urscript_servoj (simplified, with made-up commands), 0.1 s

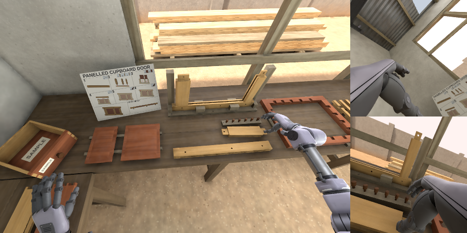R joints 6 53 78 64 -34 7, 547 -613 83, 34 21 -92, 91 -32 27, 70, tips 15 5 124, 24 89 125, 5 89 126, -15 90 122, -36 85 110. L joints -39 30 135 59 32 -42, 397 330 231, 98 0 -18, -18 0 -98, 96, tips 15 12 123, 26 -105 124, 5 -106 125, -16 -106 122, -40 -102 103. Torso joints 428. Base. Head -12 54. Camera 232 -15 752, 58 -12 -81, -21 -98 0
right: servoj([0.1072, 0.9234, 1.3569, 1.1204, -0.5982, 0.1251])
right: rq_move(70)
right: set_thumb([0.015, 0.005, 0.124])
right: set_index([0.024, 0.089, 0.125])
right: set_middle([0.005, 0.089, 0.126])
right: set_ring([-0.015, 0.090, 0.122])
right: set_little([-0.036, 0.085, 0.110])
left: servoj([-0.6854, 0.5262, 2.3536, 1.0357, 0.5667, -0.7308])
left: rq_move(0)
left: set_thumb([0.015, 0.012, 0.123])
left: set_index([0.026, -0.105, 0.124])
left: set_middle([0.005, -0.106, 0.125])
left: set_ring([-0.016, -0.106, 0.122])
left: set_little([-0.040, -0.102, 0.103])
set_torso([0.428])
set_base([0.000, 0.000, 0.0000])
set_head([-0.2081, 0.9410])

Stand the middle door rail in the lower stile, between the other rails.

right: servoj([0.1906, 0.8337, 1.4120, 0.8712, -0.8733, 0.1185])
right: rq_move(69)
right: set_middle([0.005, 0.089, 0.125])
right: set_little([-0.037, 0.089, 0.109])
left: servoj([-0.6864, 0.5294, 2.3537, 1.0377, 0.5684, -0.7309])
set_base([0.000, 0.000, -0.0002])
